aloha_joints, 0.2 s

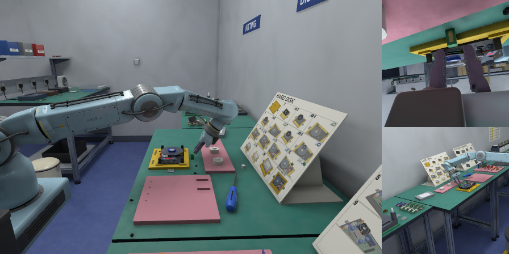R joints 70 75 15 35 -37 125 -7, 365 -551 866, 10 57 -82, -98 18 0, 24. Torso joints 506. Base. Camera -508 -496 1219, 96 -3 -29, -3 -100 0
[1.230, 1.304, 0.261, 0.604, -0.654, 2.177, -0.114, 0.33, 0.506, 0.000, 0.000, 0.000]

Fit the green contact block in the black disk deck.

[1.234, 1.295, 0.268, 0.654, -0.630, 2.110, -0.094, 0.29, 0.506, 0.000, 0.000, 0.000]
